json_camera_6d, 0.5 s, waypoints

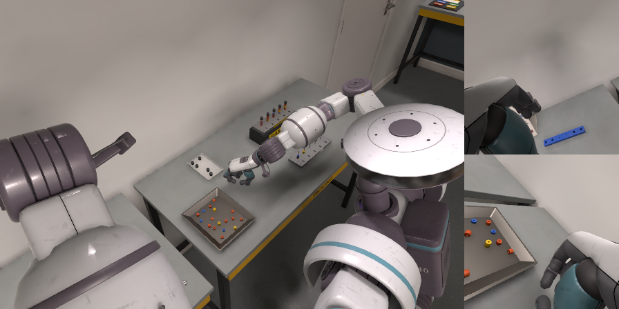R 25 125 1414, -6 70 72, -96 -23 14, 3, tips 24 41 133, 27 75 136, 9 54 92. L -271 118 539, 2 72 70, 83 38 -41, 119, tips 21 14 152, 30 -130 154, 6 -130 154. Base. Camera 1130, -2 -72 -70
{"right": {"position": [0.025, 0.125, 1.414], "rotation": [-0.256, 0.682, -0.685, -0.965, -0.226, 0.136], "gripper": 0.003, "thumb": [0.024, 0.041, 0.133], "index": [0.027, 0.075, 0.136], "middle": [0.009, 0.054, 0.092]}, "left": {"position": [-0.271, 0.118, 0.539], "rotation": [0.560, -0.584, 0.588, 0.828, 0.380, -0.412], "gripper": 0.119, "thumb": [0.021, 0.014, 0.152], "index": [0.030, -0.130, 0.154], "middle": [0.006, -0.130, 0.154]}, "base": [0.000, 0.000, 0.000]}

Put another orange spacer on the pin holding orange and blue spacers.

{"right": {"position": [-0.095, 0.203, 1.374], "rotation": [-0.024, 0.701, -0.713, -0.997, -0.069, -0.034], "gripper": 0.003, "thumb": [0.024, 0.042, 0.133], "index": [0.026, 0.075, 0.135], "middle": [0.009, 0.054, 0.093]}, "left": {"position": [-0.271, 0.119, 0.539], "rotation": [0.560, -0.586, 0.586, 0.828, 0.380, -0.411], "gripper": 0.119, "thumb": [0.021, 0.014, 0.152], "index": [0.030, -0.130, 0.154], "middle": [0.006, -0.130, 0.154]}, "base": [0.000, 0.000, 0.000]}
